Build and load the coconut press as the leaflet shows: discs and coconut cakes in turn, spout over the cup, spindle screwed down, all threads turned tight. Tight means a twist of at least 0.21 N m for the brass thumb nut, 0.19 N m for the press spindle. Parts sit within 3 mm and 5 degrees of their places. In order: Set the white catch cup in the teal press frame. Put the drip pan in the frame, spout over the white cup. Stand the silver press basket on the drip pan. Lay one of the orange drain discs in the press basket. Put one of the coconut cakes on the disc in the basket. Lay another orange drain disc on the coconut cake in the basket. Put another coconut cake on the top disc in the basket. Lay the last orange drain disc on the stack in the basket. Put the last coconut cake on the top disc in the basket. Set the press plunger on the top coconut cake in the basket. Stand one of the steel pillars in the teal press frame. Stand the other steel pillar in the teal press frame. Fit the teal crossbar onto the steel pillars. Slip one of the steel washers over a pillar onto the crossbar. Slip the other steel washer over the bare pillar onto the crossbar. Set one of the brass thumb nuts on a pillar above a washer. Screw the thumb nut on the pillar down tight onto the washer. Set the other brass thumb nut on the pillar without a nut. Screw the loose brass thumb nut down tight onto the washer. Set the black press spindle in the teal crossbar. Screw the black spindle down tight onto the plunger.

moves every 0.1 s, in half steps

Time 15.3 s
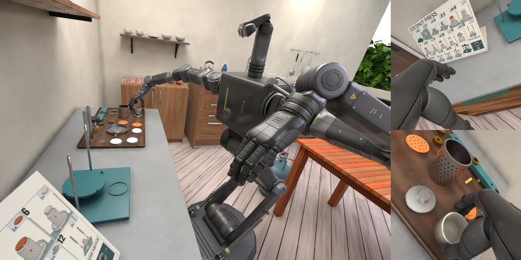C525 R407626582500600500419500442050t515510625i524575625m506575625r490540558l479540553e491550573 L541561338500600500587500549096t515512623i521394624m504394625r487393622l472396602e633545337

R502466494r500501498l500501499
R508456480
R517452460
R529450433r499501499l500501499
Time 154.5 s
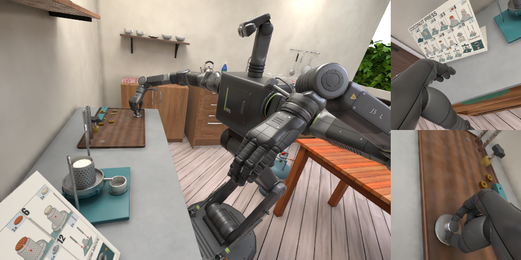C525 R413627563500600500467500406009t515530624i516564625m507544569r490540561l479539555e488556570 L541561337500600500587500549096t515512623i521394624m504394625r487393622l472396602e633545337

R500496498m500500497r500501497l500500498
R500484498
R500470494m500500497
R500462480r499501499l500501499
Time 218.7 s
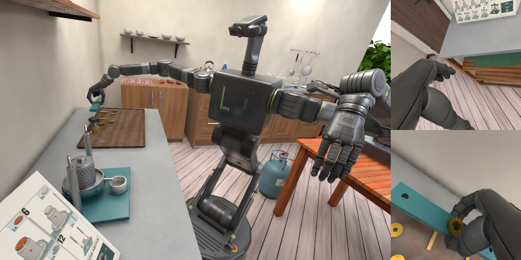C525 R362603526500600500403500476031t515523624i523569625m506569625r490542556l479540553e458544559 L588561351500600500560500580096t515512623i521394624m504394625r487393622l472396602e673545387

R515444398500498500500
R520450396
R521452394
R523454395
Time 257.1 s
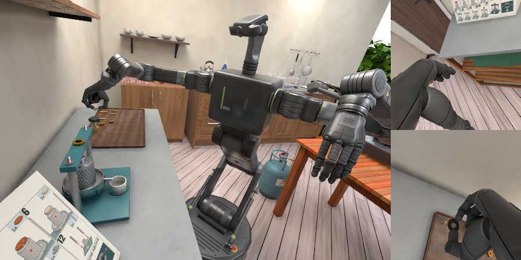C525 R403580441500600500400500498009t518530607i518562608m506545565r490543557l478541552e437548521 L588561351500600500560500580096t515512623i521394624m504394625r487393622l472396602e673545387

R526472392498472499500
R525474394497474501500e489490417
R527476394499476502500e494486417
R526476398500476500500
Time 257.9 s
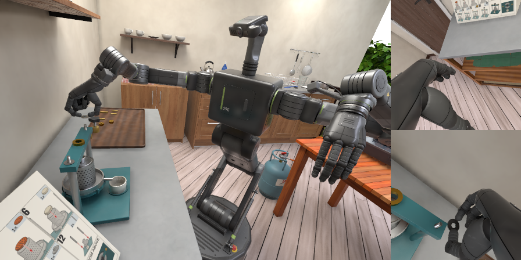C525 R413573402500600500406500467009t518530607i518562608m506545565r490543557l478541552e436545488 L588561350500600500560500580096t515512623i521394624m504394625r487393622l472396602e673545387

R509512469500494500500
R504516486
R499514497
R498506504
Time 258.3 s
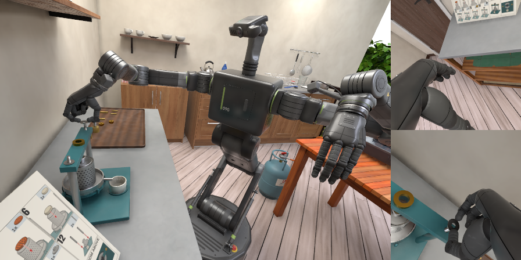C525 R413576399500600500406500465009t518530607i518562608m506545565r490543557l478541552e436547485 L588561350500600500560500580096t515512623i521394624m504394625r487393622l472396602e673545387

hold
hold
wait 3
R500500504
R500500506
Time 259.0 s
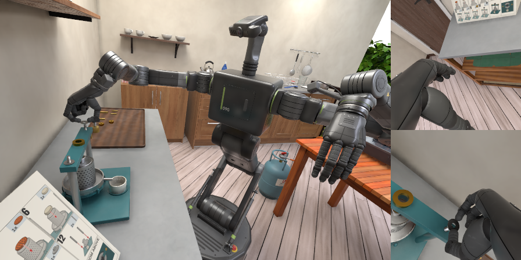C525 R413576399500600500406500465009t518530607i518562608m506545565r490543557l478541552e436547485 L588561350500600500560500580096t515512623i521394624m504394625r487393622l472396602e673545387

hold
hold
hold
R501502503
R499504502
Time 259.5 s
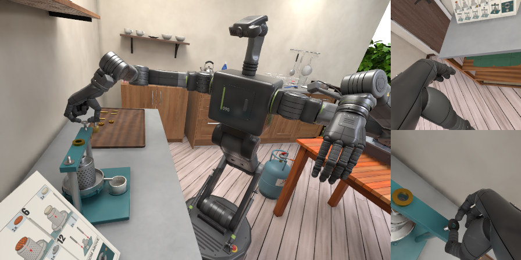C525 R413577400500600500406500465009t518530607i518562608m506545565r490543557l478541552e436547486 L588561350500600500560500580096t515512623i521394624m504394625r487393622l472396602e673545387

R499504502
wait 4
R500500500
hold
hold
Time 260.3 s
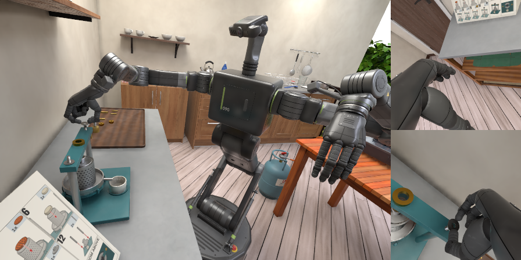C525 R413577399500600500406500465009t518530607i518562608m506545565r490543557l478541552e436548486 L588561350500600500560500580096t515512623i521394624m504394625r487393622l472396602e673545387

R501502503
R501506503
R499506502
hold
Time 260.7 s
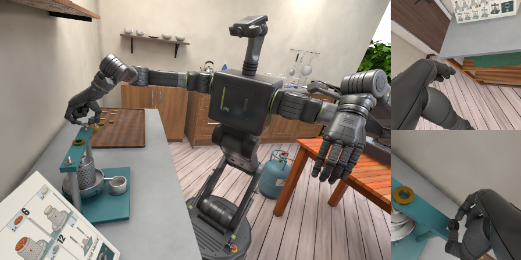C525 R413578399500600500406500465009t518530607i518562608m506545565r490543557l478541552e436548486 L588561350500600500560500580096t515512623i521394624m504394625r487393622l472396602e673545387

R499500502
hold
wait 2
R499508502
R499516502
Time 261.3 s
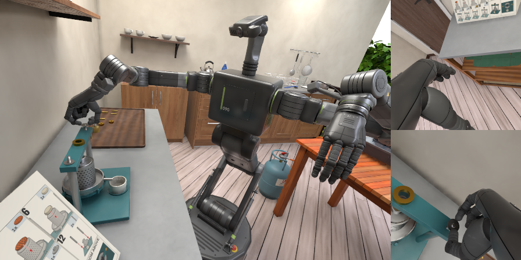C525 R413579399500600500406500465009t518530607i518562608m506545565r490543557l478541552e436548486 L588561350500600500560500580096t515512623i521394624m504394625r487393622l472396602e673545387

R499518502
R499514502
R502508501t499503497
R502502501
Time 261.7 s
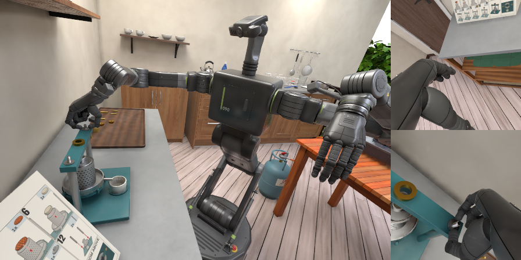C525 R413583399500600500406500465009t518530607i518562608m506545565r490543557l478541552e436550486 L588561350500600500560500580096t515512623i521394624m504394625r487393622l472396602e673545387

hold
R499498502
Rt499502499i500496499
Rt500501500i500498500
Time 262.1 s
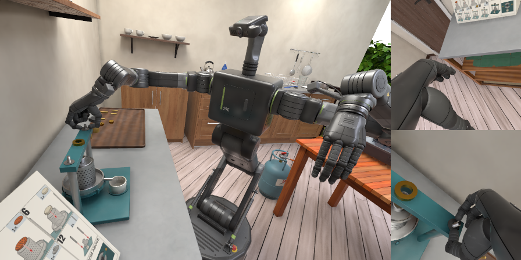C525 R413583399500600500406500465008t517530606i518563609m506545565r490543557l478541552e436550486 L588561350500600500560500580096t515512623i521394624m504394625r487393622l472396602e673545387

Rt500499500i500501500
Rt500498500
Rt500497500i500503500
Rt499494500i499506499m500499504r500500502l500499502
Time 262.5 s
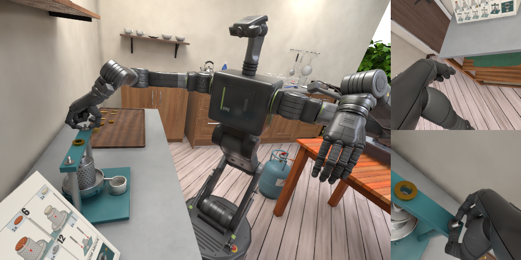C525 R413583399500600500406500465011t517528607i518564609m506545565r490543557l478541552e436550486 L588561350500600500560500580096t515512623i521394624m504394625r487393622l472396602e673545387

Rt499496500m500499506r500500504l500499504
Rt500498500m500499507r500500504l500499503
Rm500500505r500498505l501498503
R499490502m500500503l501499503
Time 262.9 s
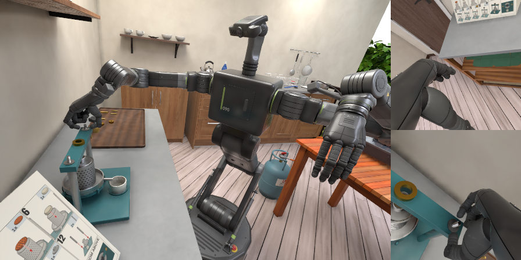C525 R413583399500600500406500465017t517524607i517569608m506543571r490542561l478540555e436550486 L588561350500600500560500580096t515512623i521394624m504394625r487393622l472396602e673545387

R499480502m500500502r500498503
R500472500r500500502
R502472501r500500502l500500501e501482498
R501478503l500500501
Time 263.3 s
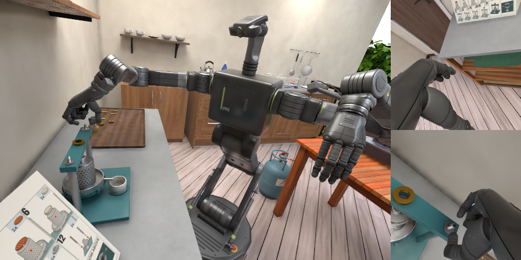C525 R413578399500600500406500465017t517525607i517569608m506543574r490540565l479539558e436548486 L588561350500600500560500580096t515512623i521394624m504394625r487393622l472396602e673545387

R499484502
hold
hold
hold
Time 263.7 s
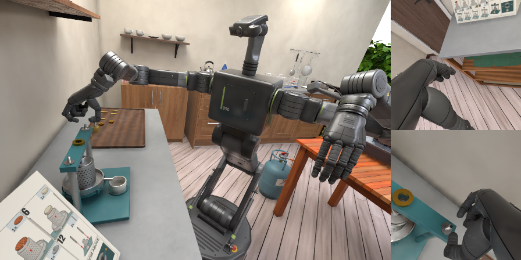C525 R413576399500600500406500465017t517525607i517569608m506543574r490540566l478539559e436547486 L588561350500600500560500580096t515512623i521394624m504394625r487393622l472396602e673545387

R499488502
R499476502
R501468503
R501468503
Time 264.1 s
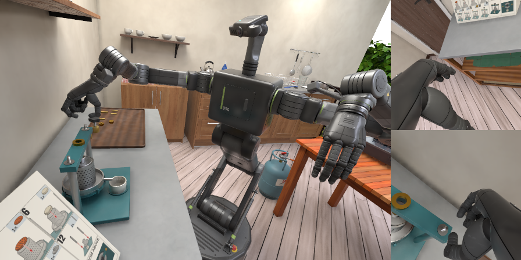C525 R413571399500600500406500465017t517525607i517569608m506543574r490540566l478539559e436545485 L588561350500600500560500580096t515512623i521394624m504394625r487393622l472396602e673545387

R499474502
R499482502
hold
hold
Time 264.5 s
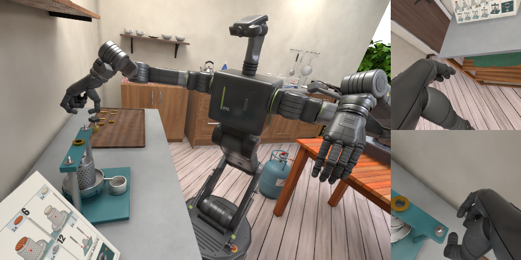C525 R413569399500600500406500465017t517525607i517569608m506543574r490540566l478539559e436543484 L588561350500600500560500580096t515512623i521394624m504394625r487393622l472396602e673545387

hold
B503503500
B511512500
B520523499
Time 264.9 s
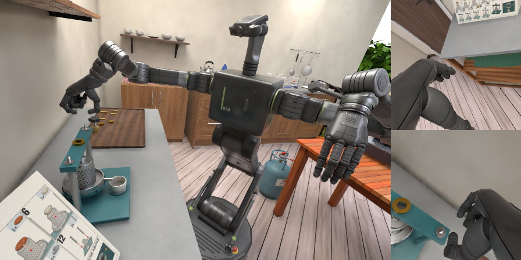C525 R414568397500600499406500465017t517525607i517569608m506543574r490540566l478539559e437544482 L589560348500600499560500580096t515512623i521394624m504394625r487393622l472396602e673545385

B524528498
B521524499
B512513500
hold
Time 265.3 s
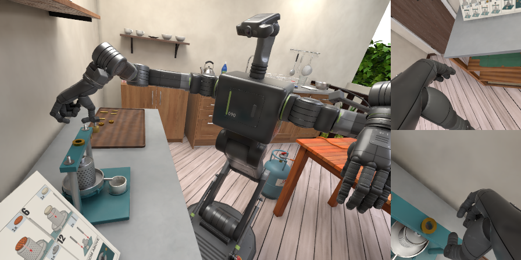C525 R417569382499600501406500465017t517525607i517569608m506543574r490540566l478539559e440544470 L592563332500600501560499580096t515512623i521394624m504394625r487393622l472396602e676545372

hold
hold
hold
hold
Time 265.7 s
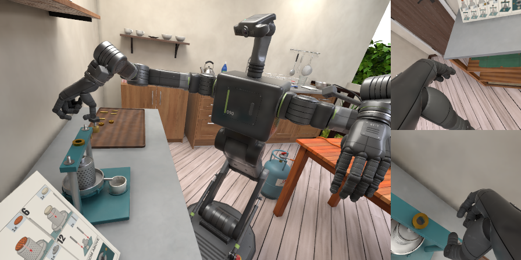C525 R416569386500600500406500466017t517525607i517569608m506543574r490540566l478539559e440544471 L591561336500600500560500580096t515512623i521394624m504394625r487393622l472396602e676545373

hold
R501498498
hold
hold
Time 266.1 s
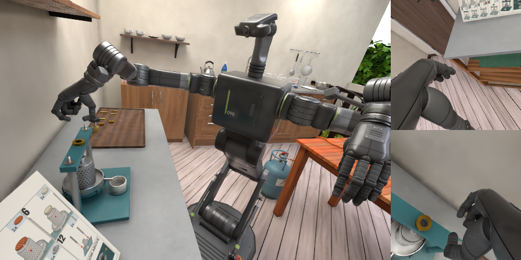C525 R416569385500600500406500466017t517525607i517569608m506543574r490540566l478539559e440544470 L591561335500600500560500580096t515512623i521394624m504394625r487393622l472396602e676545372

hold
Ri500501501
Rt501496506i500506508m499500508
Rt501484516i501519517m499510530
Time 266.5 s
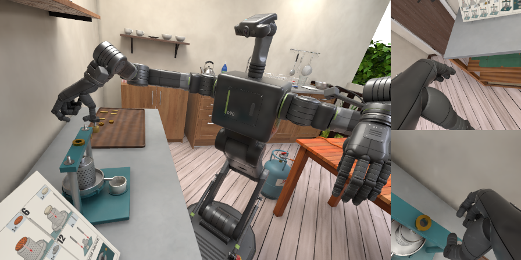C525 R416569385500600500406500466021t518522610i517574614m506543579r490540566l478539559e440544470 L591561335500600500560500580096t515512623i521394624m504394625r487393622l472396602e676545372

Rt500473517i502530515m499537547
Rt500470509i506528506m501559539
Rt498480501i503514499m501552519
Rt498491499i504505499m501526502
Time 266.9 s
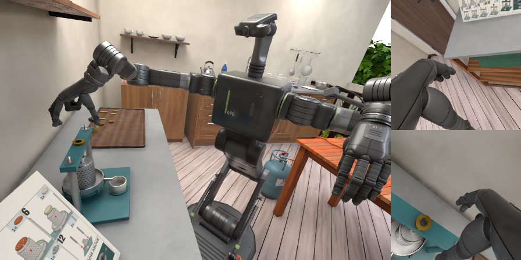C525 R416569385500600500406500466093t517492624i521604625m506597626r490540566l478539559e440544470 L591561336500600500560500580096t515512623i521394624m504394625r487393622l472396602e676545372

Rt498496499m500510500
Rm500504500
Ri501500500
hold
R500494504t499509501i500496501m500495500
